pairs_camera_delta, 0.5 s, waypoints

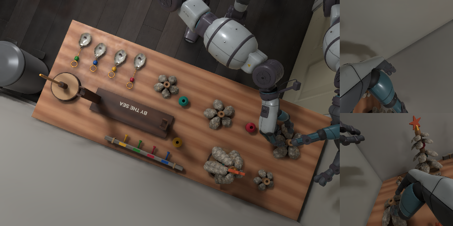R 420 85 1089, 68 53 51, -59 81 -6, 21, tips 21 29 153, 22 87 154, 9 55 93. L 387 131 822, -80 59 9, -59 -77 -23, 119, tips 21 14 152, 30 -130 154, 6 -130 154. Base. Camera 1166, 0 -8 -100

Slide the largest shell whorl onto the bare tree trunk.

R: position x=+21 y=+17 z=+14 rotation rx=+0.5 ry=+0.0 rz=-0.4 grip=-7 thumb thumb_x=+1 thumb_y=+5 thumb_z=+0 index index_x=+0 index_y=-5 index_z=+0 middle middle_x=+0 middle_y=+0 middle_z=-1 | L: position x=-1 y=+1 z=+1 rotation rx=+0.1 ry=+0.0 rz=+0.0 index index_x=+0 index_y=+0 index_z=+0 middle middle_x=+0 middle_y=+0 middle_z=+0 | base forward=+0 left=-1 turn_left=+0.0
